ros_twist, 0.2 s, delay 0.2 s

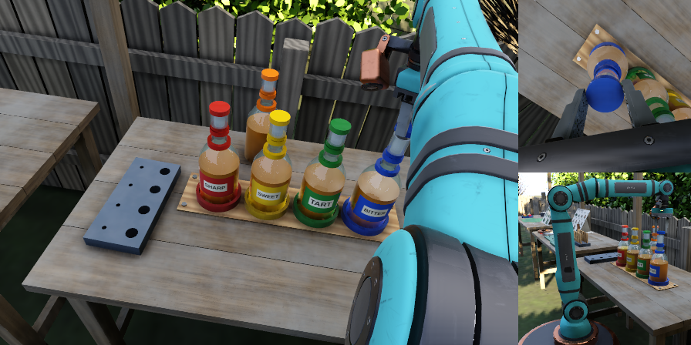R 469 -268 309, -12 -7 -99, -53 85 0, 43. Camera -23 169 691, 70 -19 -69, -18 -98 9

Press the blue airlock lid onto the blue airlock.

twist: {linear: {x: 0.000, y: 0.002, z: -0.021}, angular: {x: 0.00, y: 0.00, z: 0.00}}
gripper: {position: 0.031}
